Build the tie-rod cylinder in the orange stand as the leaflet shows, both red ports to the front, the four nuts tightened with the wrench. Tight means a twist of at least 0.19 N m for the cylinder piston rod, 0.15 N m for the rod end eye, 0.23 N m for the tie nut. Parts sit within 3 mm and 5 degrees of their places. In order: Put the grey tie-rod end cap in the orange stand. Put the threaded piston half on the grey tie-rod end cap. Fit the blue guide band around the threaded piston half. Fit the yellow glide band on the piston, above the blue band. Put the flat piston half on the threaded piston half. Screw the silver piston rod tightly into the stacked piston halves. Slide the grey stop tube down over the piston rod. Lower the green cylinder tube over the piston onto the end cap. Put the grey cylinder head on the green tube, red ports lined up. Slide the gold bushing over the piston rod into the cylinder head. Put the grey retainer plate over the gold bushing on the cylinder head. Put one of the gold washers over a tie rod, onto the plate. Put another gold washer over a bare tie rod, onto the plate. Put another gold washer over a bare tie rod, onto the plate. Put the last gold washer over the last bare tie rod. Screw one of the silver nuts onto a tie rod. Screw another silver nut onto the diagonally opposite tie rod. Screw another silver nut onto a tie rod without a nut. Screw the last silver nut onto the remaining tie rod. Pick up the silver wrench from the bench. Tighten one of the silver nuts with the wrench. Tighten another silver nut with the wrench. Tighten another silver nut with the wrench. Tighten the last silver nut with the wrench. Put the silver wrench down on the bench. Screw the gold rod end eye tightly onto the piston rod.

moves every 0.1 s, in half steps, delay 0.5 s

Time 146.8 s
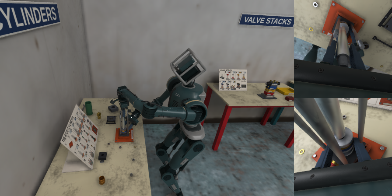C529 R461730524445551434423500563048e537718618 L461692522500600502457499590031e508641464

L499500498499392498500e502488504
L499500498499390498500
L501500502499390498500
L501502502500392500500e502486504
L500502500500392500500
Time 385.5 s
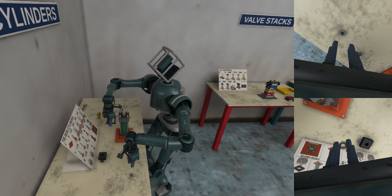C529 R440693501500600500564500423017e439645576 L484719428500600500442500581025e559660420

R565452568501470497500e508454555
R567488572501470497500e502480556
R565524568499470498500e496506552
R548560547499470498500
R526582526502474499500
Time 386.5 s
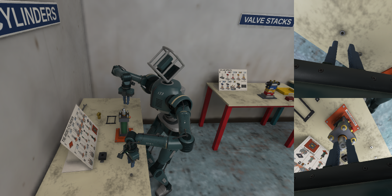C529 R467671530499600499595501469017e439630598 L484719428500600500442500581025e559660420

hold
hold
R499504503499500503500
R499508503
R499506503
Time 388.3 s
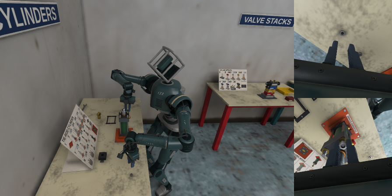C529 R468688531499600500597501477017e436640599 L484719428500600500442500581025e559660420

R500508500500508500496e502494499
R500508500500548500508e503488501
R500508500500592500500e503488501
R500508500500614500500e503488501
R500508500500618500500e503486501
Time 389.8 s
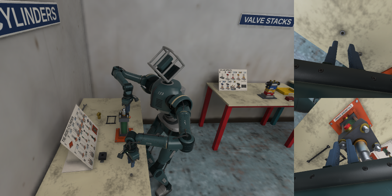C529 R468689531499600500446499416017e438631599 L484719428500600500442500581025e559660420

R500508504500618500500e509478501
R500508504502618499500e510476498
R500508504502616499500e511476495
R502508504502616499500e511476495
R502508504500618500500e514474496
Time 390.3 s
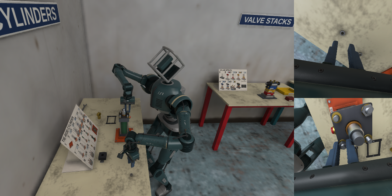C529 R468689531499600499401499511017e441624600 L484719428500600500442500581025e559660420

R502508504500618500500e514474496
R502508504502618499500e515474494
R502508504502618499500e517472493
R502508504500618500500e518470492
R501508502500610500500e518470492
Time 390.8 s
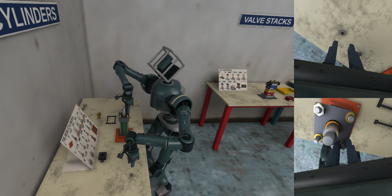C529 R468689531498600499455500589017e443619600 L484719428500600500442500581025e559660420

R501508502502568499500
R501508502502524499500
hold
hold
R501508502500502500510
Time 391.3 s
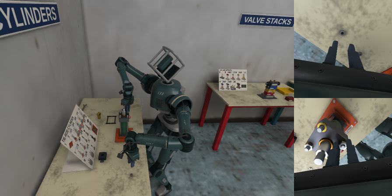C529 R468689531498600500567502574017e449609599 L484719428500600500442500581025e559660420

R501508502500502500507
hold
hold
R500498500500492500500
R499498498500450500500
R499500498502408499500
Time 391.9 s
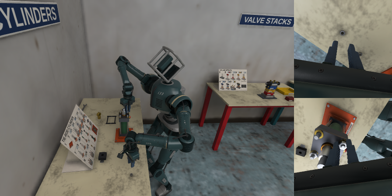C529 R468690531498600500575502566023e449608598 L484719428500600500442500581025e559660420

R499500498502390499500
R499500498499386498500
R499500498499386498500e485526506
R499500498500386500500
R502498499500384500500
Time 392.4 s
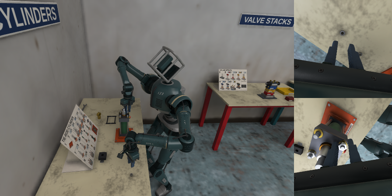C529 R468690531498600500555501583024e447612599 L484719428500600500442500581025e559660420

R502500499500384500500
R500500500500386500500e489522500
R500500500500386500500
R502500499500386500500
R503500501502386499500
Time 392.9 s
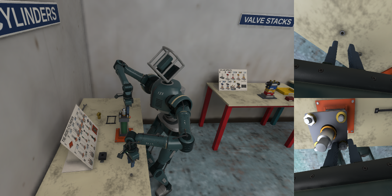C529 R468690531499600500452499588024e443620600 L484719428500600500442500581025e559660420

R500500500500386500500e494518500
R500500500500386500500
R501500502500386500500
R502500499502386499500
R500500500502384499500e495516498
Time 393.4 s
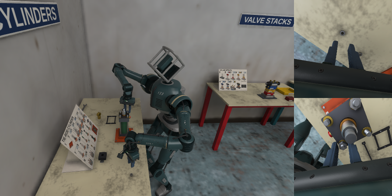C529 R468690531499600500400499498024e440627600 L484719428500600500442500581025e559660420

R500500500500384500500
R500498500500386500500
R501500502502386499500
R498500501502386499500e496514500
R498500501500386500500
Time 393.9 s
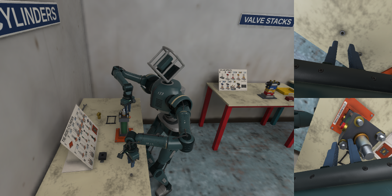C529 R468690531499600501455500411024e438632599 L484719428500600500442500581025e559660420

R500500500500386500500
R500500500500394500500
R500500500500434500500
R500500500500476500500
hold
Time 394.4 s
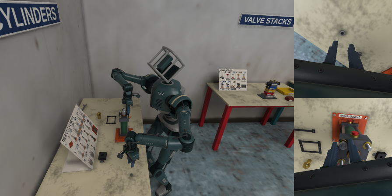C529 R468690531499600501559501419024e437637599 L484719428500600500442500581025e559660420

R500500500
R500500500500502500497
hold
R500500500500500500497
hold
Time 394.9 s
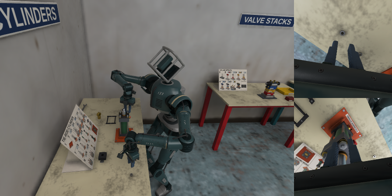C529 R468690531498600500595502469024e436640599 L484719428500600500442500581025e559660420

R500500500500500500497
hold
R500500500500508500500
R500500500500546500500e503486501
R500500500500586500500
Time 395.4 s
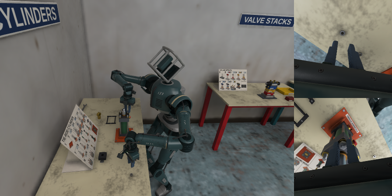C529 R468690531498600500595502468018e436640599 L484719428500600500442500581025e559660420

R500500500500606500500
R502500499500610500500e504482500
R502500499500610500500
R502500499500610500500
R500500500500608500500e505480502
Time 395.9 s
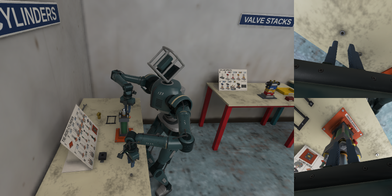C529 R468690531498600501585502447017e436638599 L484719428500600500442500581025e559660420

R500500500498608501500
R500500500498610501500
R499500498500610500500e507476501
R499500498500608500500
R499500498500610500500
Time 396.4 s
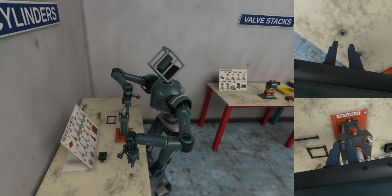C529 R468690531499600501497501400017e438633599 L484719428500600500442500581025e559660420

R499500498500610500500
R500500500498608501500
R500500500499608503500e510474502
R500500500500610500500
R498500501500610500500
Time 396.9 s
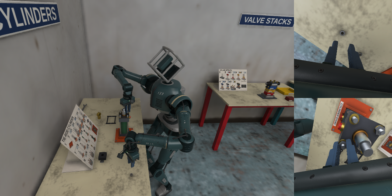C529 R468690531499600500412499452017e439628600 L484719428500600500442500581025e559660420

R498500501500610500500e513472499
R498500501500610500500
R498500501500608500500
R498500501501608502500
R498500501501610502500e517468495
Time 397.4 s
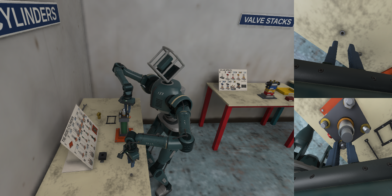C529 R468690531499600500409499542017e441623600 L484719428500600500442500581025e559660420

R498500501500610500500
R499500503500610500500
R499500503501608502500
R499500503501600502500e523466493
R498500501500564500500
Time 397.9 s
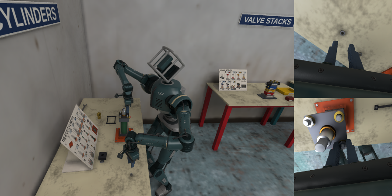C529 R468690531499600500501500600017e445615599 L484719428500600500442500581025e559660420

hold
hold
R498500501501500502500
hold
hold
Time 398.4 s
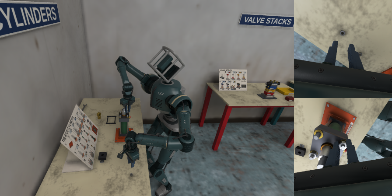C529 R468690531499600500583501556017e450607598 L484719428500600500442500581025e559660420

R498500501500498500507
hold
hold
hold
R500500500500490500500
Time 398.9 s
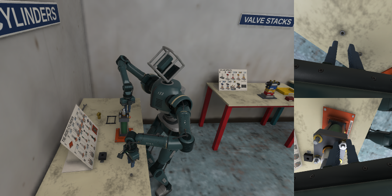C529 R468690531499600500586501551017e450607598 L484719428500600500442500581025e559660420

R500500500500450500500
R500500500500408500500
R500500500500390500500
R499500498500386500500
R501500497500386500500
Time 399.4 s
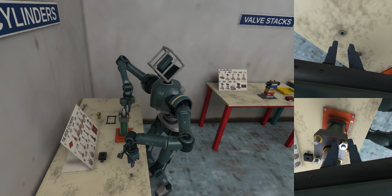C529 R468690531499600500585501553024e450607598 L484719428500600500442500581025e559660420

R501500497500386500500e487524501
R499502498500386500500
R500500500500386500500
R500500500500386500500
R502500499500386500500e490522498
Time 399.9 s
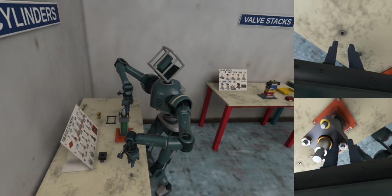C529 R468690531499600500512500599024e445616600 L484719428500600500442500581025e559660420

R502500499500386500500
R502500499500384500500
R502500499500384500500
R500500500500386500500e495518498
R501502502502386499500
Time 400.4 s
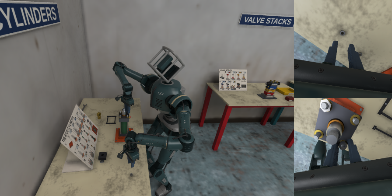C529 R468690531499600500418499557024e441623600 L484719428500600500442500581025e559660420

R500500500500386500500
R502500499500386500500
R501500502500386500500e496514500
R501500502500384500500
R500500500500384500500
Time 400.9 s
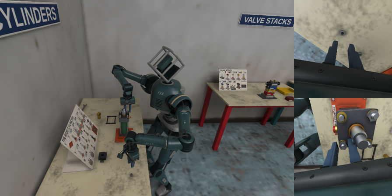C529 R468690531499600500407499463024e439628600 L484719428500600500442500581025e559660420

R500500500502386499500
R498500501502386499500e497514497
R498500501500386500500
R500500500500394500500
R501500502500434500500
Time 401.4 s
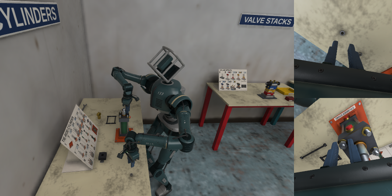C529 R468690531499600500502500400024e437635599 L484719428500600500442500581025e559660420

R500502500500476500500
R500500500
hold
R500500500500502500497
hold
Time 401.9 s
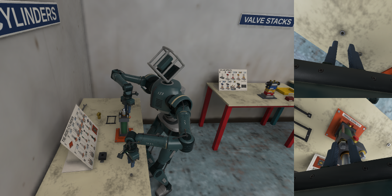C529 R468690531499600501582501443024e436639599 L484719428500600500442500581025e559660420

hold
R500500500500500500497
hold
R500500500500500500497
hold
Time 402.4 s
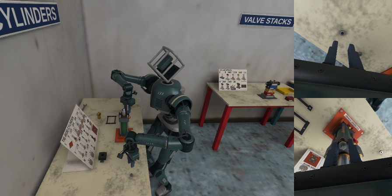C529 R468690531499600501588501452021e436640599 L484719428500600500442500581025e559660420

hold
R500500500500508500500
R500500500500548500500e503488501
R500500500501592502500
R502500499501610502500
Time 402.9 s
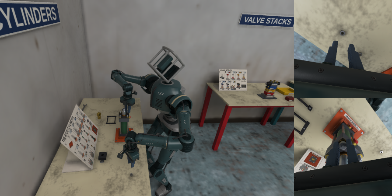C529 R468690531499600501588501452017e436640599 L484719428500600500442500581025e559660420

R501500497500614500500e504480500
R499500498498614501500
R499500498498614501500
R499500498500616500500e505480502
R499500498500616500500
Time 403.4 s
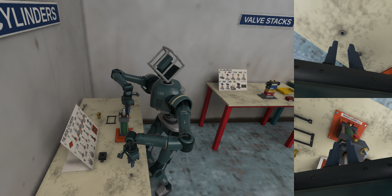C529 R468690531499600501548502412017e437637599 L484719428500600500442500581025e559660420

R499500498498614501500
R499500498498614501500e508478503
R499500498500614500500
R499500498500614500500
R498500501501614502500e509474501
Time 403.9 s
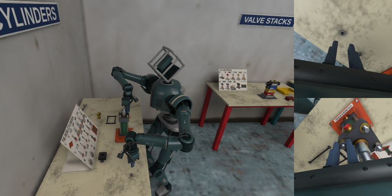C529 R468690531499600501444500417017e438631599 L484719428500600500442500581025e559660420

R498500501501614502500
R498500501498616501500
R498500501498616501500e513474499
R498500501501614502500
R498500501501614502500
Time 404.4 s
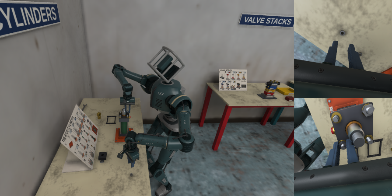C529 R468690531499600500401499511017e440625600 L484719428500600500442500581025e559660420

R498500501500614500500e514472498
R498500501500614500500
R498500501500614500500
R501500502501614502500
R501500502501616502500e523464493
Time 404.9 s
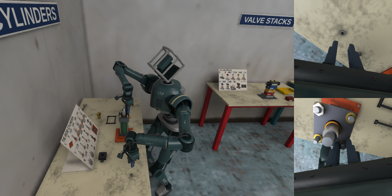C529 R468690531498600500464499593017e443619600 L484719428500600500442500581025e559660420

R501500502500608500500
R500500500500566500500
R498500501500522500500
hold
hold
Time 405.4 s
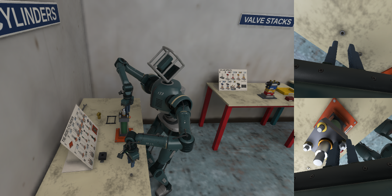C529 R468690531498600500558501582017e447613599 L484719428500600500442500581025e559660420

R498500501500500500507
hold
R500500500
hold
R500500500500472500500
R500500500500426500500
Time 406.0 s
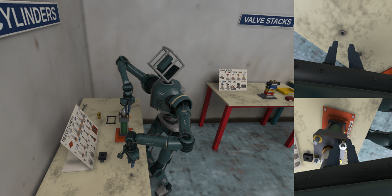C529 R468690531499600500585501552017e450608598 L484719428500600500442500581025e559660420

R499500498500396500500
R499500498500388500500e484526503
R499500498500386500500
R501500497500386500500
R501500497500386500500
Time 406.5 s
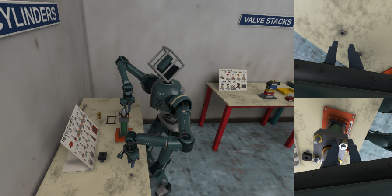C529 R468690531499600500576501565024e448610599 L484719428500600500442500581025e559660420

R500500500500384500500
R500500500500386500500e489522500
R502500499500386500500
R502500499500386500500
R500502500500386500500
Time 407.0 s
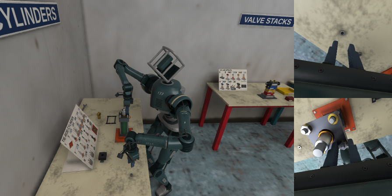C529 R468690531499600500480500598024e443619600 L484719428500600500442500581025e559660420

R500500500500384500500e493520499
R502500499500386500500
R502500499500386500500
R501500502502386499500
R500500500500386500500e497514497
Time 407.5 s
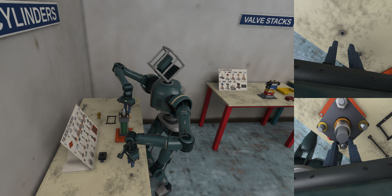C529 R468690531499600500404499527024e440626600 L484719428500600500442500581025e559660420

R500500500500386500500
R501500502500384500500
R501500502500384500500
R500500500502386499500e496516495
R500500500502386499500
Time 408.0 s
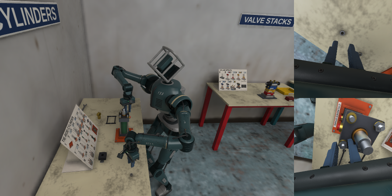C529 R468690531499600500431500427024e438631599 L484719428500600500442500581025e559660420

R500500500500386500500
R499502503500386500500e497516499
R498500501500412500500
R500500500500458500500
hold
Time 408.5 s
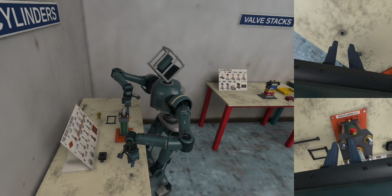C529 R468690531499600501533501406024e437637599 L484719428500600500442500581025e559660420

hold
R500500500500500500497
hold
R500500500500500500497
hold
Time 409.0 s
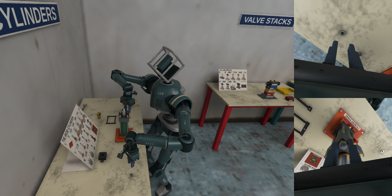C529 R468690531499600501588501452024e436639599 L484719428500600500442500581025e559660420

R500500500500500500497
hold
R500500500500508500500
R500500500500548500500
R500500500500592500500
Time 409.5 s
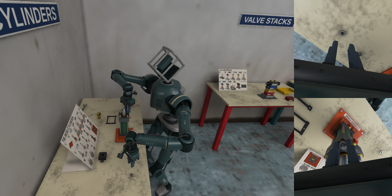C529 R468690531499600501588501452018e436639599 L484719428500600500442500581025e559660420

R502500499500612500500e504478500
R501500497500614500500
R499500498500614500500
R499500498500614500500e505480502
R499500498500616500500
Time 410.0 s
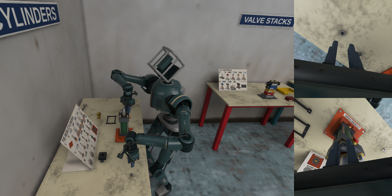C529 R468690531499600501579501439017e436639599 L484719428500600500442500581025e559660420

R499500498501616502500
R499500498501614502500
R499500498498614501500e508476503
R499500498498614501500
R499500498500614500500
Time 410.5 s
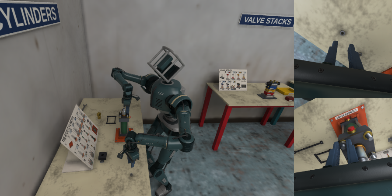C529 R468690531499600501474500404017e438633599 L484719428500600500442500581025e559660420

R498500501500614500500e510476502
R498500501499614503500
R498500501501616502500
R498500501500616500500
R498500501500614500500e513472499
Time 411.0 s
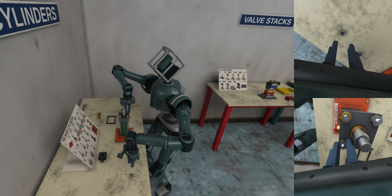C529 R468690531499600500402499479017e439627599 L484719428500600500442500581025e559660420

R498500501500614500500
R498500501501614502500
R498500501501614502500
R498500501498614501500e518468497
R501500502498614501500
